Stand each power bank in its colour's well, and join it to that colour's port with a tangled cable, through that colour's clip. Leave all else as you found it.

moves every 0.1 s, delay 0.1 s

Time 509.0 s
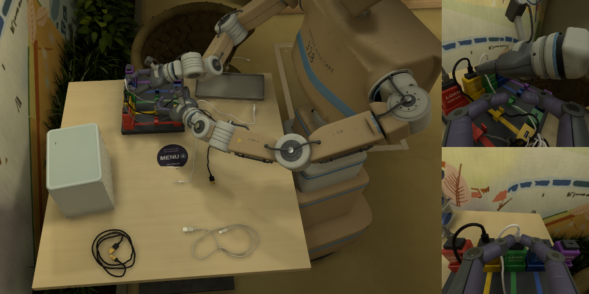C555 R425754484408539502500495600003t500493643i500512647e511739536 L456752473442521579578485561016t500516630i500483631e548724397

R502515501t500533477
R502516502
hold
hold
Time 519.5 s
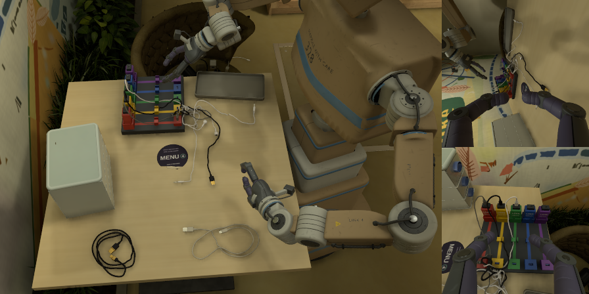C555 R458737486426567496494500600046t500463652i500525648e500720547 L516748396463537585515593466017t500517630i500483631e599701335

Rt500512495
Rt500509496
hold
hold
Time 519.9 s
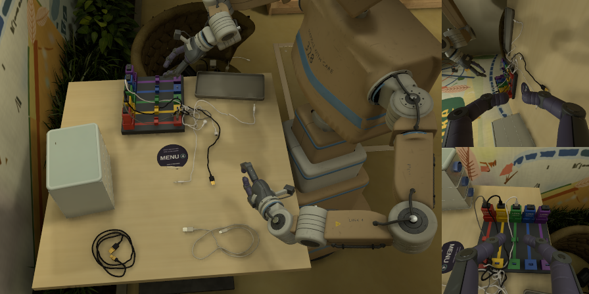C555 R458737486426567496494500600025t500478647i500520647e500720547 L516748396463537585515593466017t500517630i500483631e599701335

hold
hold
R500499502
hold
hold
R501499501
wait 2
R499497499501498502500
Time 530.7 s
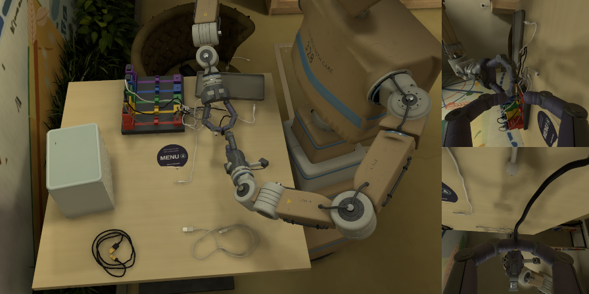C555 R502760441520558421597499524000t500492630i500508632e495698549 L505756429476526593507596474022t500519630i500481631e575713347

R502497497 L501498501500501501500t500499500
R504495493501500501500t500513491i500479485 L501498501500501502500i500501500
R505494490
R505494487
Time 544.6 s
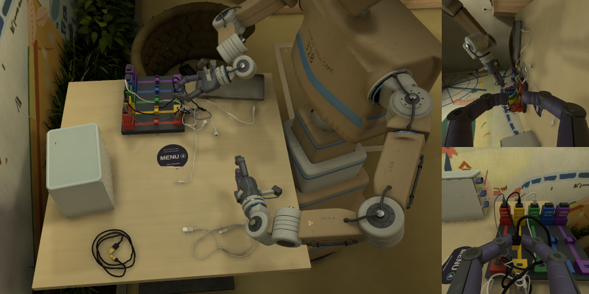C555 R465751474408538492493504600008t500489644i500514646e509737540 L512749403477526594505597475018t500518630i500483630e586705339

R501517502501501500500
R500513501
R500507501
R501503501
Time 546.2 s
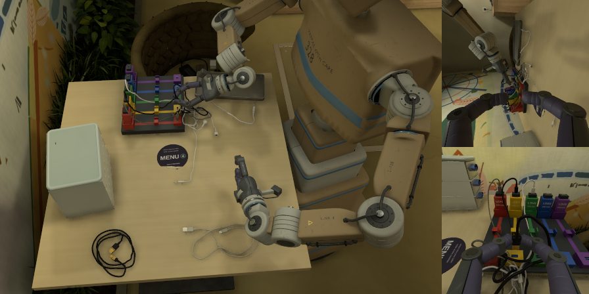C555 R465760475408538495494500600008t500489644i500514646e508736539 L511749404477526594505597475018t500518630i500483630e585705340

R501507501501499501500
R501508501501498501500
R501508501
R501506501501499500500
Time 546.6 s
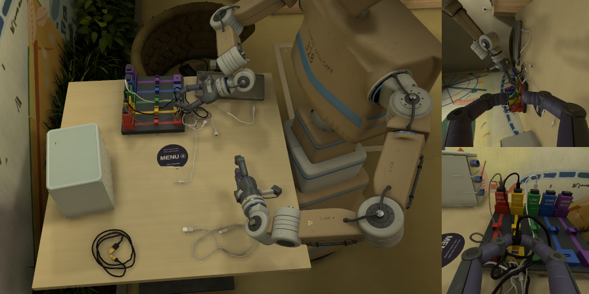C555 R465763475407537493492499600008t500489644i500514646e507734539 L511749404477526594505597475018t500518630i500483630e585705340

R501503501
hold
hold
hold
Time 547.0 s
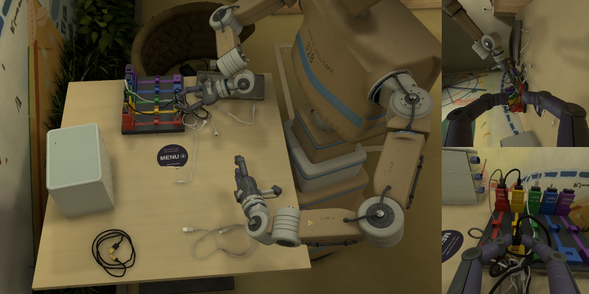C555 R465765475407537493491498600008t500489644i500514646e507733538 L511749404477526594505597475018t500518630i500483630e585705340

R500498501500501500500
R501499500500503500500
R501500500500503500500
R500501500
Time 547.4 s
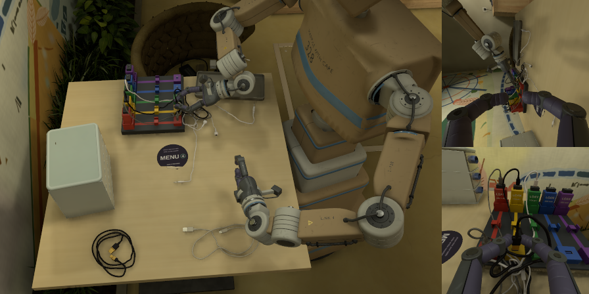C555 R465766475407537495494497600008t500489644i500514646e507734537 L511749404477526594505597475018t500518630i500483630e585705340

R501501501
R501501501
R501501501
R501501501
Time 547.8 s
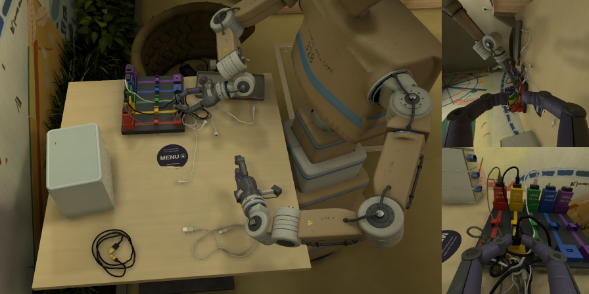C555 R465767475407537496495498600008t500489644i500514646e507734537 L511749404477526594505597475018t500518630i500483630e585705340

R501502501
R500502501
R501502501
hold
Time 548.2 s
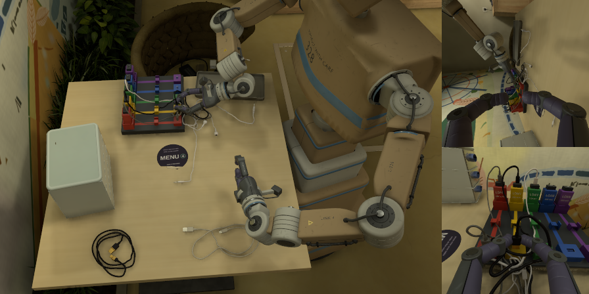C555 R465767475407537496495497600008t500489644i500514646e507734536 L511749404477526594505597475018t500518630i500483630e585705340

R501501501
hold
hold
R501502501
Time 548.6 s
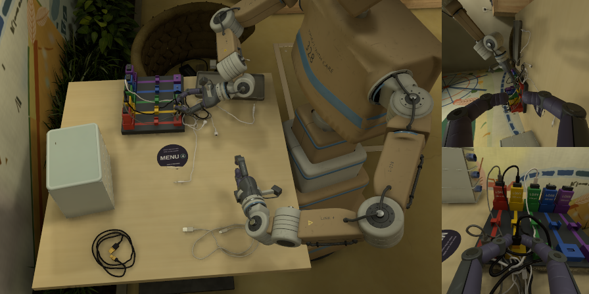C555 R465767475407537496495497600008t500489644i500514646e507734536 L511749404477526594505597475018t500518630i500483630e585705340

R501503501
R501504501
R501505501
R501506501
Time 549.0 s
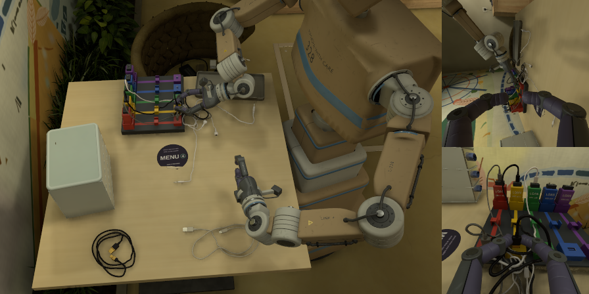C555 R465768474407536496495498600008t500489644i500514646e507734536 L511749404477526594505597475018t500518630i500483630e585705340

R501507501
R501508501500500499500
R501509502
R501510502
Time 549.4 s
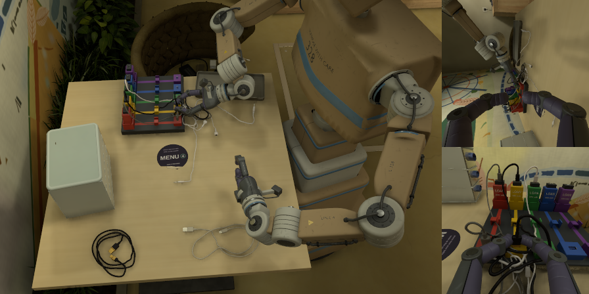C555 R465769474407536496495498600008t500489644i500514646e507733535 L512749404477526594505597475018t500518630i500483630e585705340

R501509501
R501509501
R501509502
hold
hold
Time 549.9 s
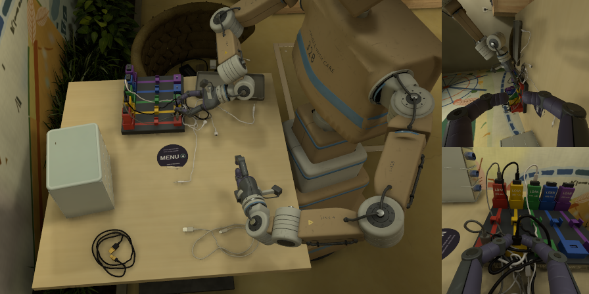C555 R465769474407536496495499600008t500490644i500514646e506733535 L512749404477526594505597475018t500518630i500483630e585705340

Rt500536473i500447453
hold
Ri500446452e503505496
R501508501t500533477i500450460
R501506501t500517491i500469483
R501504501t500497500i500496498
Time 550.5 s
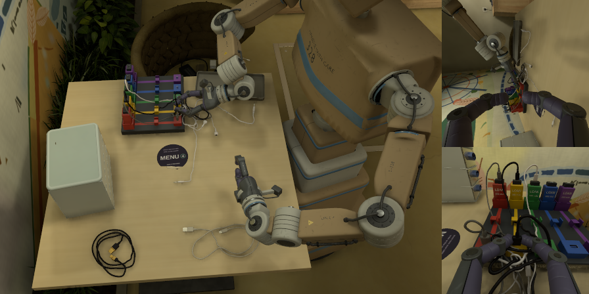C555 R465769474407536496495499600008t500490644i500514646e507734534 L512749404477526594505597475018t500518630i500483630e585705340

R501501501t500491502i500505501
R501499501t500490503i500505501
R503497501t500490503i500505501
R506495501t500490503i500504501
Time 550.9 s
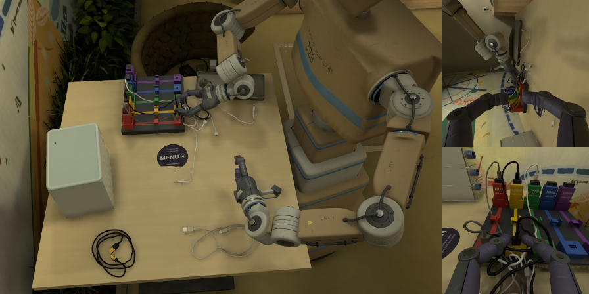C555 R465769475407537496495498600017t500484645i500517646e508735535 L511749404477526594505597475018t500518630i500483630e585705340

R509493501t500493501i500504500
R512491502500499500500i500502500
R513489504500497499500t500499500i500499500
R512489507501494497500t500504499i500495499
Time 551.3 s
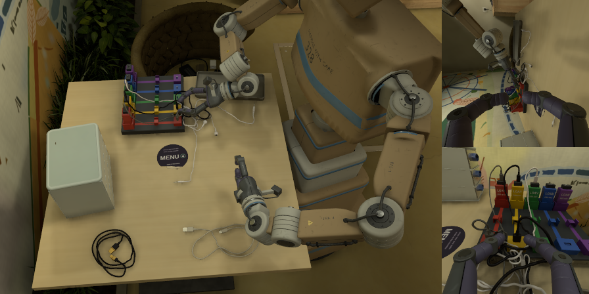C555 R469766474408538495494498600029t500475647i500521647e510738536 L511749403477526594505597475018t500518630i500483630e585705339

R512490509501490495500t500514495i500483494
R511490511501488494500t500504499i500497499
R510489512502486493500i500504501
R510489511502486493500
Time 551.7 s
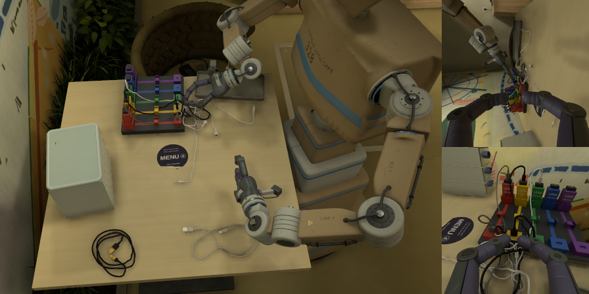C555 R474762478413546482478497598012t500483645i500512644e513741546 L511749404477526594505597475018t500518630i500483630e585705340

R510490510502486493500e521512530
R509484498500486496500e534528504 L501499501
R505483495499490499500e552545467
R501498509501498499500e558542452
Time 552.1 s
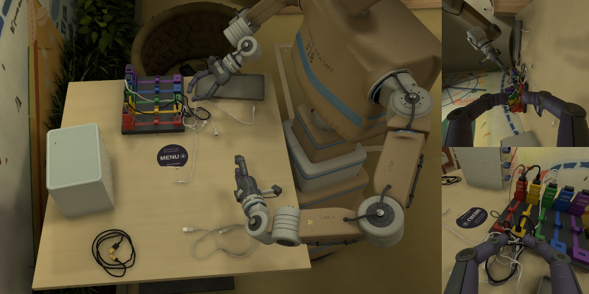C555 R478757478423553465458499591021t500481646i500518646e524748556 L511749404477526594505597474018t500518630i500483630e585705340

R500507515502502498500e537522469
Re510505489
hold
hold
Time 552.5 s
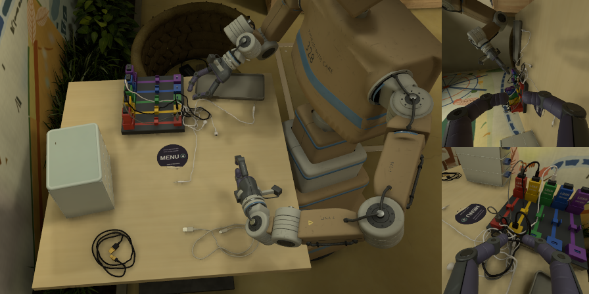C555 R478759481424555466458498591021t500481646i500519646e540760543 L511749404477526594505597475018t500518630i500483630e585705340

R501498501
hold
Rt500495502i500505502
Rt500480505i500520505
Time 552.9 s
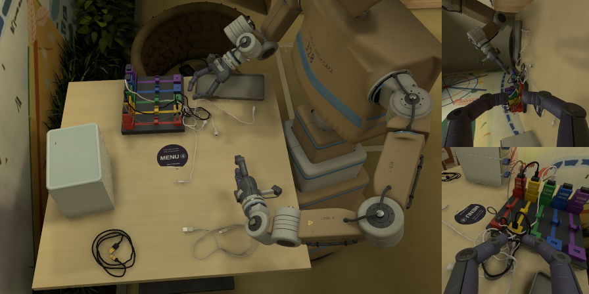C555 R478759481424555466458498591021t500481646i500519646e540760542 L511749404477526594505597475018t500518630i500483630e585705340

Rt500464505i500539504
Rt500457500i500547499
Rt500465495i500537495
Rt500480495
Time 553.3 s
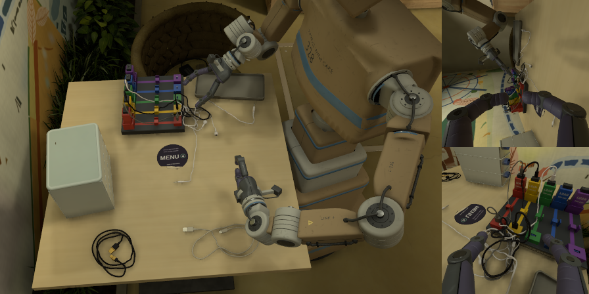C555 R478759481424555466458498591105t500439650i500560651e540760542 L511749404477526594505597475018t500518630i500483630e585705340

Rt500491497
Rt500497499i500503499
hold
Rt500502500i500497500
